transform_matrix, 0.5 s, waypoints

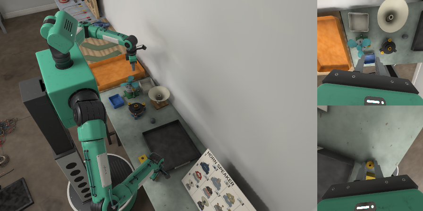R 312 -391 816, 0 0 -100, -87 -50 0, 22. L 490 290 1121, 0 1 -100, -26 -96 -1, 31. Base. Camera 32 -954 2183, 31 59 -75, 88 -47 0
right matrix: 0.501 -0.865 -0.001 0.312 -0.865 -0.501 0.000 -0.391 -0.001 0.001 -1.000 0.816; gripper: 0.022
left matrix: 0.964 -0.264 0.000 0.490 -0.264 -0.964 0.008 0.290 -0.002 -0.007 -1.000 1.121; gripper: 0.031
base: 0.000 0.000 0.000

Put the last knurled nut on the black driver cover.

right matrix: 0.502 -0.865 0.005 0.316 -0.865 -0.502 0.007 -0.362 -0.004 -0.008 -1.000 0.870; gripper: 0.000
left matrix: 0.964 -0.267 -0.002 0.490 -0.267 -0.964 0.001 0.290 -0.002 0.000 -1.000 1.121
